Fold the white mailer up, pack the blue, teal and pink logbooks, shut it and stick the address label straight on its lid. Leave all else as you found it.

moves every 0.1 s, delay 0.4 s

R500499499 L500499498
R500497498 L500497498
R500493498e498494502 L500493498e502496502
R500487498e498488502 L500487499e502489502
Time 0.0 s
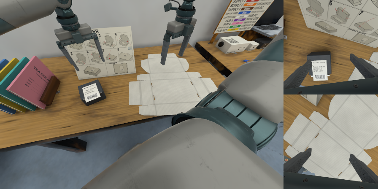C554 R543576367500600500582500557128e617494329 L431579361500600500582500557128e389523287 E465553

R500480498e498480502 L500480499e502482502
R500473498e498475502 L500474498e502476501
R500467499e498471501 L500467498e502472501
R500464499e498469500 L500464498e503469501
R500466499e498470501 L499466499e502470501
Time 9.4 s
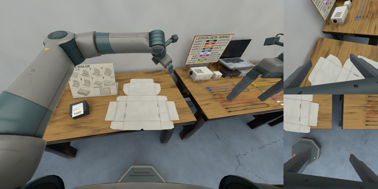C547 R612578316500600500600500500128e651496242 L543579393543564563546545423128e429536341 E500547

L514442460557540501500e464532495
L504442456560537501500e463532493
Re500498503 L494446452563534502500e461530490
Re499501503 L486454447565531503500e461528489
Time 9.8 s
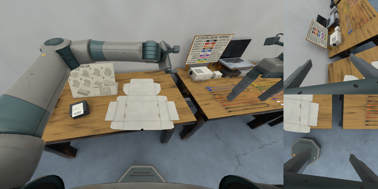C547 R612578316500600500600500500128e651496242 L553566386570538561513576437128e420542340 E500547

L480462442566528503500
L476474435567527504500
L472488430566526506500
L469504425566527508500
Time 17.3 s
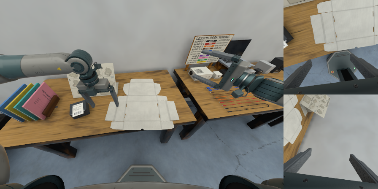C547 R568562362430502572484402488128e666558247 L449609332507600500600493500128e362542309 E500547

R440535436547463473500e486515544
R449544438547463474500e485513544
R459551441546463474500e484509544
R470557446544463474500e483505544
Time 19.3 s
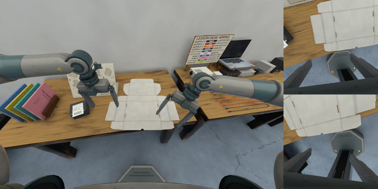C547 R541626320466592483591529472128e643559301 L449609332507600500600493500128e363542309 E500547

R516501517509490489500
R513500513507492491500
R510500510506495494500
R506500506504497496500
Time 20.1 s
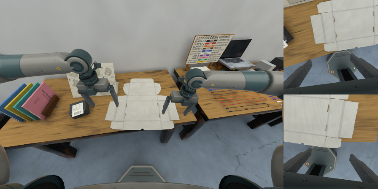C547 R552629331492600499600508499128e638553307 L449609331507600500600493500128e363542308 E500547

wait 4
R500499498
hold
hold
hold
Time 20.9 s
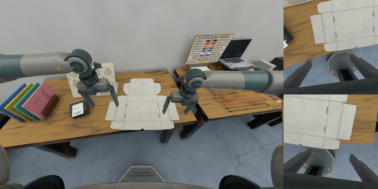C547 R552629331493600500600507500128e638553308 L449609331507600500600493500128e363542308 E500547

R500512499 L500522498
R500525499500500500481 L500545499500500500481
R500537498e496520502 L500565498
R500541499500500500470e495522502 L501571499501500500477
R500542498e495520502 L501573499
R500542498e496522501 L500574498
R500542498 L500574498
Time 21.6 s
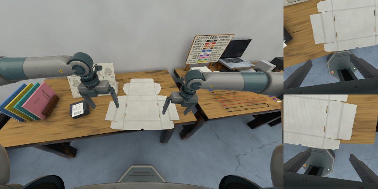C547 R552633331493600500600507499109e638556308 L449617332507600499600493500109e363548309 E500547

R500540498 L500570498
R500529498 L500551498
R500516499
L500511499
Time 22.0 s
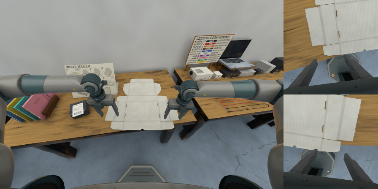C547 R552647331493600500600507499090e637564308 L449641332507600500600493500090e364562310 E500547

hold
hold
L500499499
R501502500 L500502499
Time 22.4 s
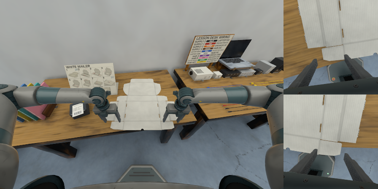C547 R552656331493600500600507499090e636568308 L449656331507600500600493500090e365569309 E500547

R502516501 L502515501
R503531503 L503530503e508515504
R504539503 L504538504e509517505
R503538503 L503538504e509518504
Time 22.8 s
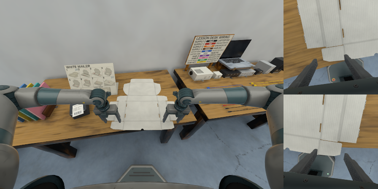C547 R552657331493600500600507499090e636568308 L449657331507600500600493500090e365569309 E500547

R502532502 L501532502
R501526500501499500500 L501526500
R500517499 L500517499
R500509499
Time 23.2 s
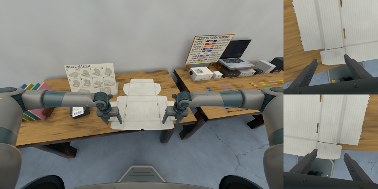C547 R553667332493600500600507499090e635574307 L450667333507600500600493500090e367574310 E500547

hold
R500507499499500501500 L500508498499500498500
R500507499
L500507498
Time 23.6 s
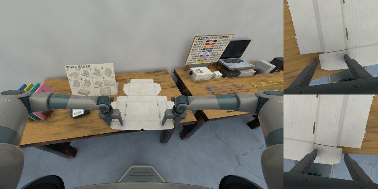C547 R553673334494600501600506500090e633577309 L450672334505600501600495500090e369577312 E500547

hold
hold
R497504499 L503505498
R494503499 L506503498
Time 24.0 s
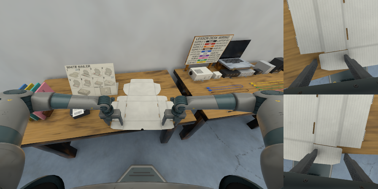C547 R553673334496600501600504500089e633577310 L450672334504600500600496500090e370577313 E500547

R491501498 L509501498
R489499498 L511500497
R489499498 L511499497
R492498498 L508498498
R495493498 L505493498
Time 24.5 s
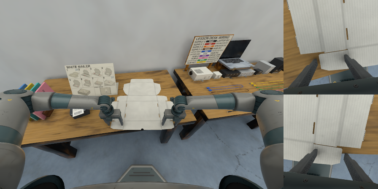C547 R553673333497600501600503500091e632577310 L450672334504600500600496500091e371577313 E500547

R496486498 L504487498
R494478498 L505478498
R492472498 L507473498
R488469499 L511469499
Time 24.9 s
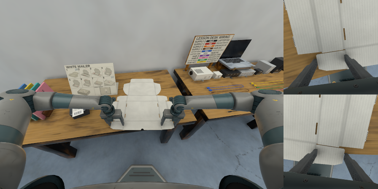C547 R551672333495600500600505500090e631577310 L453672333505600500600495500091e371578313 E500547

R485467499 L515467499
R480468499e490484513 L520467499
R478471499 L522470499
R482479499 L518479499
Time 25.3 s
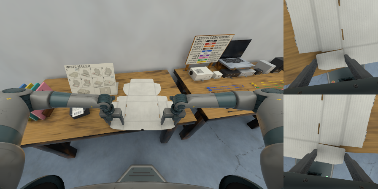C547 R550666332495600500600505500091e632574310 L453666333506600500600494500091e370574313 E500547

R489489499 L510489499
R502502499500500506500 L498502499501501494500
R512511499500500509500 L487512499501501490500
R519519500500500512500 L481519499501500487500
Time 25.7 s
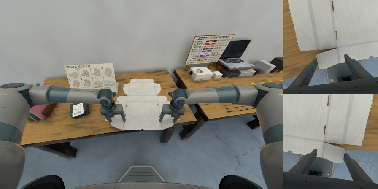C547 R545657332495600500600505500091e629569315 L458657333506600500600494500091e374570317 E500547

R521523500500500514500 L479524499500500486500
R520529500500500514500 L481529499500500487500
R516531499501500513500 L485531500500500487500
R506522499501500512500 L494521500501500488500
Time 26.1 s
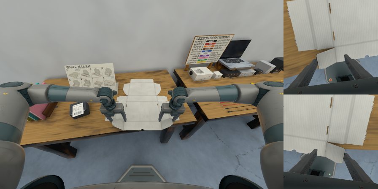C547 R546657332490600500600510500090e634570309 L457657333511599500599489500091e368572312 E500547

R496507499501500511500 L504507499501500489500
R488488499500500508500 L511489499501500492500e496497496
R485476499500500506500 L515476499500500494500e499490503
R484469499 L516469499
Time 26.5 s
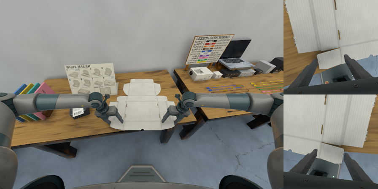C547 R552666332475597500597525500090e642575298 L452666333525597500597475500090e359576301 E500547

R482469499500500502495 L517469499500500498494
R477473499e489490517 L523473499
R471479499500500500489 L528479499500500500490
R467486499 L533486499
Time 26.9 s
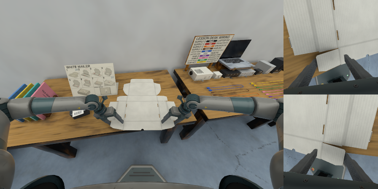C547 R549663332467594500594533500090e644574297 L455663333534594500594466500091e358574300 E500547

R464493498500500500490 L535493499500500500490
R465499499 L535499499
R466504499500500501490 L534504499500500499490
R467508499 L533508499
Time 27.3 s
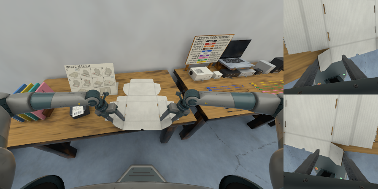C547 R541655333466594500594534500075e640571303 L462655333534594500594466500075e362572306 E500547

R467512498500500500495 L533512499500500500495
R468517498 L532517499
R471522499 L529521499
R477525499 L524524499e522518511
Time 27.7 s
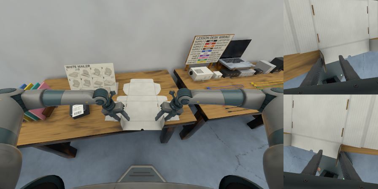C547 R530655332466594500594534500056e632574310 L473655333534594500594466500055e370576312 E500547

R482525499 L518525499e518517507
R488521499 L512521499e512513504
R493516498 L507515499e508509502
L504509499
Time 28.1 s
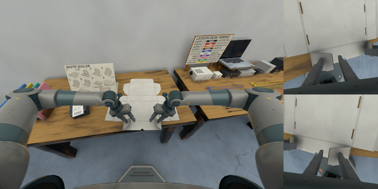C547 R520662332467594500594533500051e624580315 L483661333534594500594466500050e379581317 E500547

R499503499 L501503498
R502493499 L498493498
R505483499 L494483498
R510471499e512480499 L490471499
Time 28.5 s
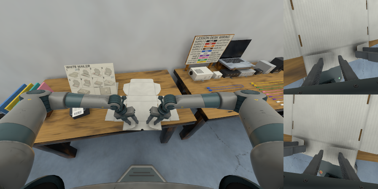C547 R517667332467594500594533500051e620584316 L486667333534594500594466500050e382585319 E500547

R514462499e516473498 L486463499
R522457499 L478457499
R530455500 L470455500500500501500
R539455502500500495500 L460455502500500506500
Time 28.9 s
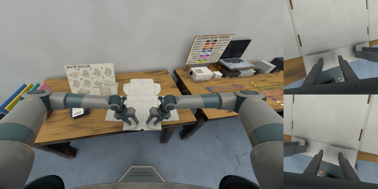C547 R518665332466594500594534500051e622582316 L486665332534594500594466500050e380583318 E500547

R545457506500500489520 L454457506500500511520
R545468522500500486500 L455469522500500514500e491462501
R540482539500500486531 L460482540500500514525
R534496555499500488500 L466496555499500512500
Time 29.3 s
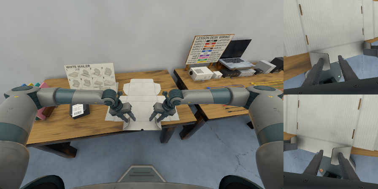C547 R527650333467594500594533500051e630572313 L477650333533594500594467500050e372573315 E500547

R528505564499500490500e482490517 L472505564499500510500
R523512567500500492500e478496519 L477512567500500508500
R518516568501500494500e475501520 L480516567
R516519567501500495500 L483519567501500504500
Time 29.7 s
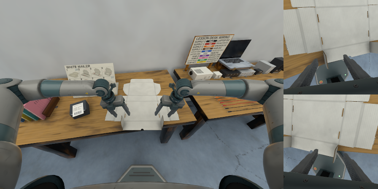C547 R539643340479598501598521500090e631563314 L465643341521598501598479500090e371563317 E500547

R514520568 L485521568501500504500
R514522569501500497500 L486522568
R514523569501500497500 L486522569501500503500
R514523569501500497500 L486523569501500503500
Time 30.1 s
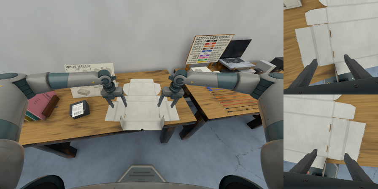C547 R546647364488599499599512500090e625562319 L457647364513599499599487500090e377563321 E500547

R513521565502500497500 L487521565501500503500
R509515546502500497500 L490515547502500503500
R505508526 L495508526
hold
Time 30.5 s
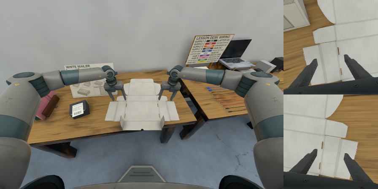C547 R550653383491600499600509500090e613566325 L453653383510599499599490500090e388567327 E500547

hold
hold
hold
hold
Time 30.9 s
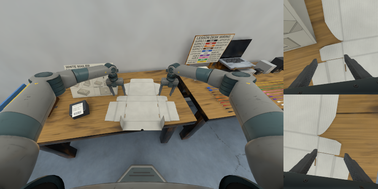C547 R553658397493600499600507500090e605569329 L450658397508600499600492499090e396569330 E500547

R500500499
R500500499 L500499499
L500499499
L500499500
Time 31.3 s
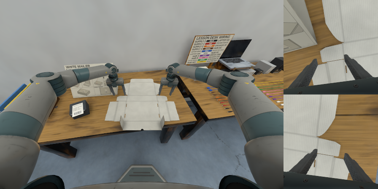C547 R553658398493600500600507500090e605569329 L450658398507600500600493499090e397569331 E500547

hold
hold
hold
hold
R500517499 L499517498
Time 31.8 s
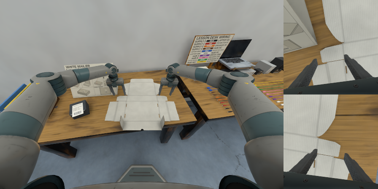C547 R553658398493600500600507500090e605569329 L450658398507600500600493499090e397569331 E500547

R499534499 L499534498
R499542498 L499542497
R499537499 L499536499
R497523499 L502523499
R494511498 L506511498
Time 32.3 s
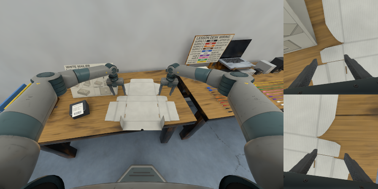C547 R553662398493600500600507500090e604571330 L450662398507600500600493499090e398572331 E500547

R492503498 L509503498
R491501498 L510501498
R492501499 L509501499
R494500499 L506500499
